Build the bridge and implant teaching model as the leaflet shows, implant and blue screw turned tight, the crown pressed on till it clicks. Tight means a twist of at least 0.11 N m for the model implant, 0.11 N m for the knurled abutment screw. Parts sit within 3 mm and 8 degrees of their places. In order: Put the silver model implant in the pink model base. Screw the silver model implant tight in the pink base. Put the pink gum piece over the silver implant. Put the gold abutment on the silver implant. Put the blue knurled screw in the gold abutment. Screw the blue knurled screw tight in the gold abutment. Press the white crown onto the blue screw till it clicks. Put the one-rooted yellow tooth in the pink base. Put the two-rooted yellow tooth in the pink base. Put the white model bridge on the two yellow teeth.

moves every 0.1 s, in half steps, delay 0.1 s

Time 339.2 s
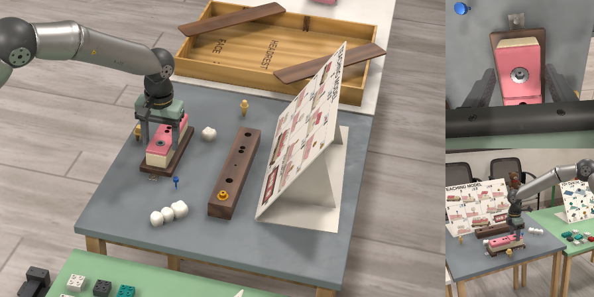C538 R473785616500600500403500526065e405688569

R530438469493468482500
R542446456489452473500
R555466445482442469500
R559486439476436467469
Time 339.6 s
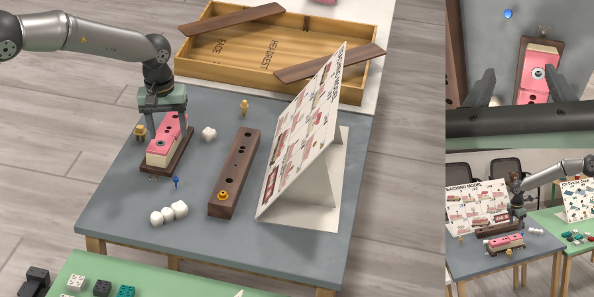C538 R482774607519598494402519492065e400683565

R561500439472436467500
R559506437468438468500
R559512439461440470500
R561514437457442470500
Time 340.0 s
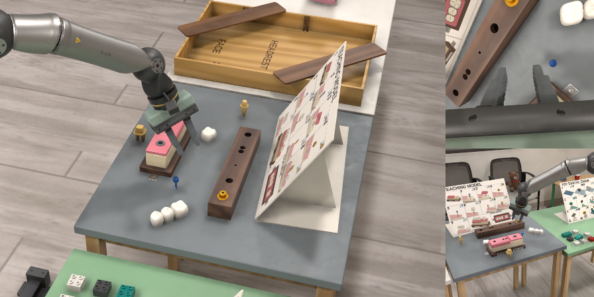C538 R497775591549586486429531437034e398680563

R561518439453444470500e505504510
R559518439451450471500e509510522
R557520443451454475500e508518542
R548522452455462480500e509526551
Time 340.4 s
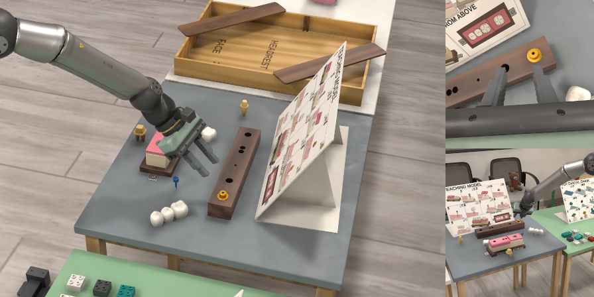C538 R508779580569570481459515410034e399683568

R538522462463472482500e512526543
R523520475475482489500e513522529
R510514491
R502508498498498498500
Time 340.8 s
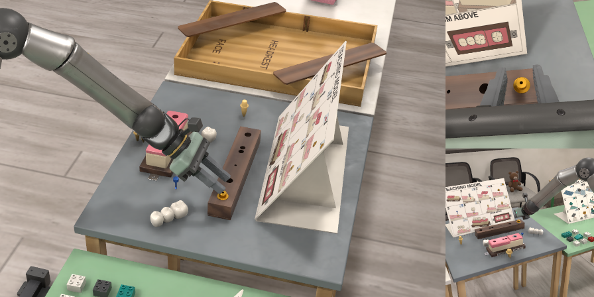C538 R513783574577561479474500403034e402687574

hold
hold
hold
R500512500
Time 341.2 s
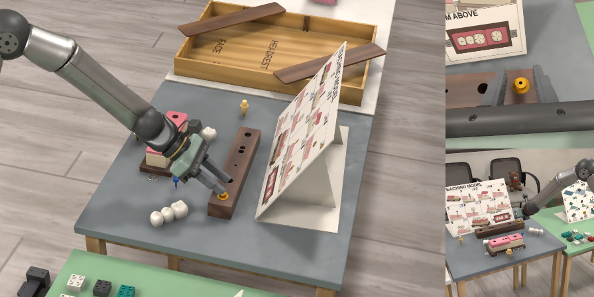C538 R513783574577560479474500403034e402687574

R500524502
R500526502
R500520500
R500512498
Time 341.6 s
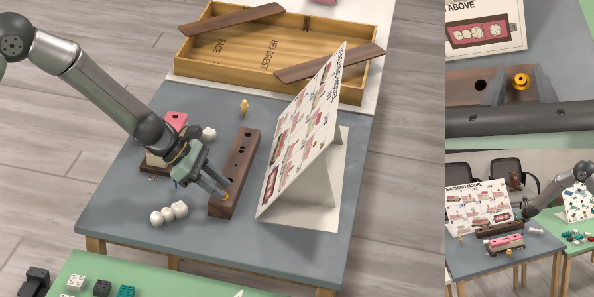C538 R513788574577560479474500403034e404690575

R500506500
hold
R500500500500500500466
hold
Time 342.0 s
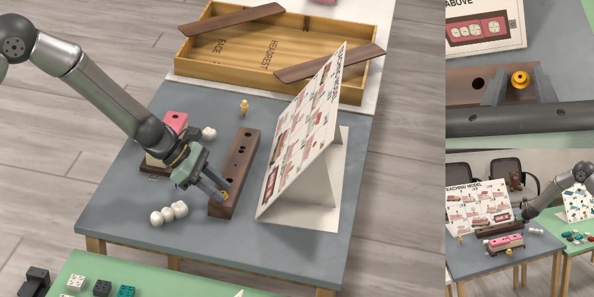C538 R513789574577560479474500403019e405690575

hold
hold
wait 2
R500486500
R498472504
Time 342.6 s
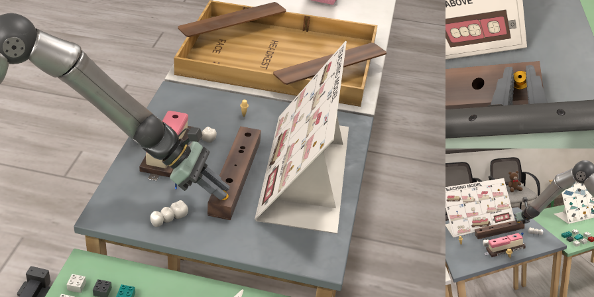C538 R513788574577560479474500403016e404690575

R485468515
R470474531
R451478552
R439480567
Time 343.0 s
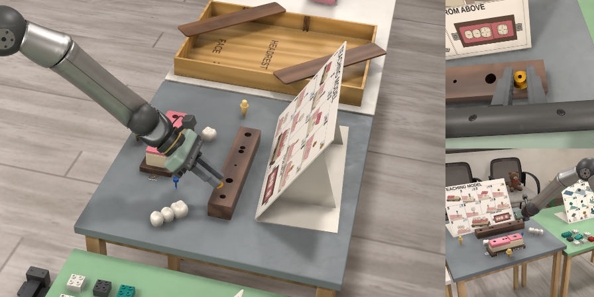C538 R507781581577560480475500403016e397685577

R430484573500498500500
R428488572
R428490574
R430490577500498500500
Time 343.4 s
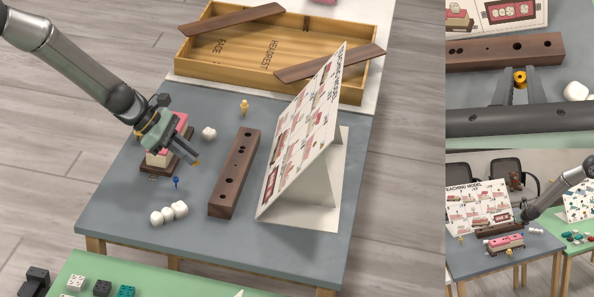C538 R492778597578560481476500403016e388680581

R430492575
R430496571
R443500561e481496511
R458506546
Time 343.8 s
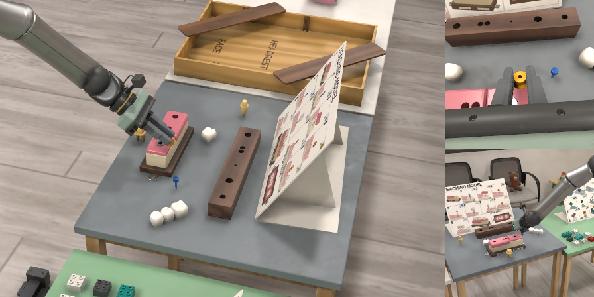C538 R477777613578560481477500403016e381678584

R479510523500498502500
R494510508
hold
hold
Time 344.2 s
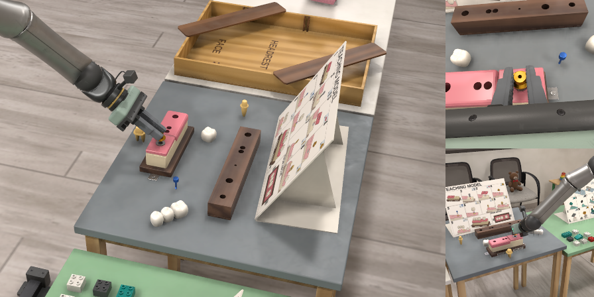C538 R474779616578560482477500403016e381679585

hold
R500506500
R500512500
R500512500
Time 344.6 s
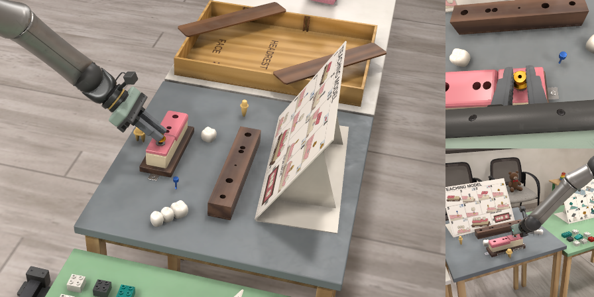C538 R474780616578560482477500403016e381679586

R500510500
R500512500
R500514500
R502508500
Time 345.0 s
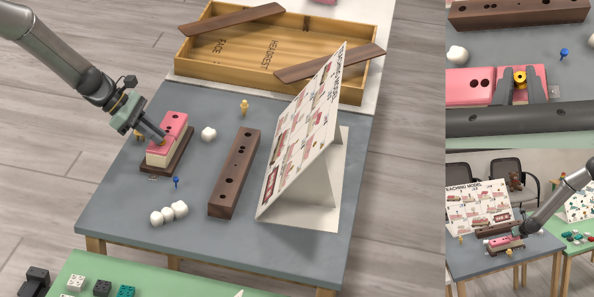C538 R474782616578560482477500403016e382680587

R500504500
hold
hold
R500504500500500500512
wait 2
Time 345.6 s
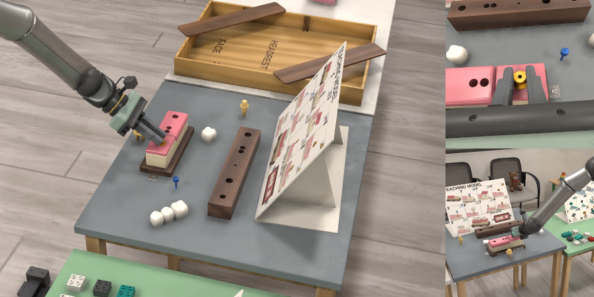C538 R474783616578560482477500403028e382680588

hold
R502486500
R500464500
R500438500
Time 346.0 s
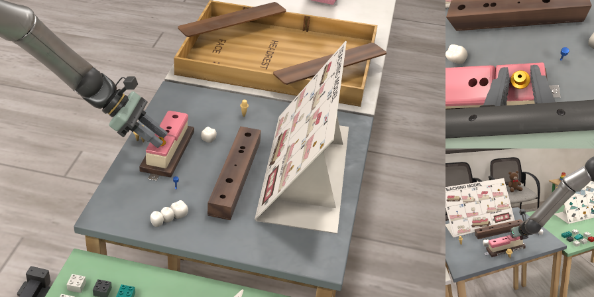C538 R475781616578560482477500403028e381679586

R500418500
R500418500
R500434500
R500460500
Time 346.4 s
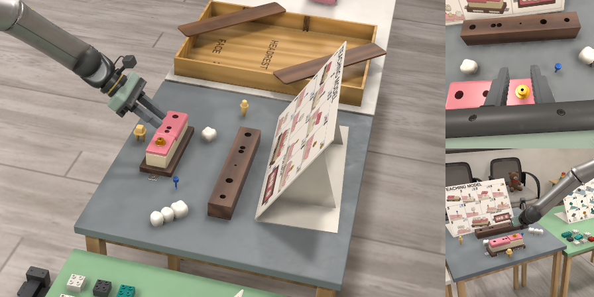C538 R474764616578560482477500403028e375673579

R500484500
hold
hold
hold
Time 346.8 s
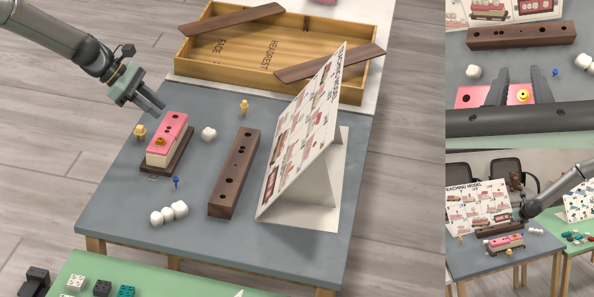C538 R474761616578560482477500403028e374672578

hold
Re506494500
Re508488504
R500502500e507484510
Re509482512
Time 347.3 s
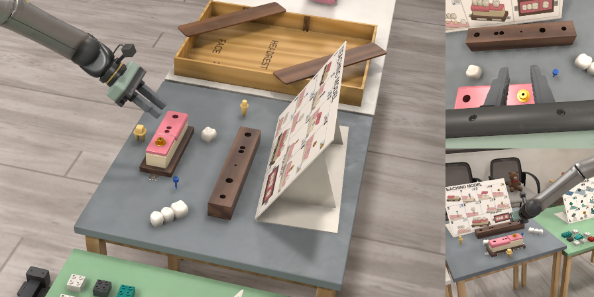C538 R474761616578560482477500403028e376670579

Re513478515
Re513476517
Re513476519
Re513476519
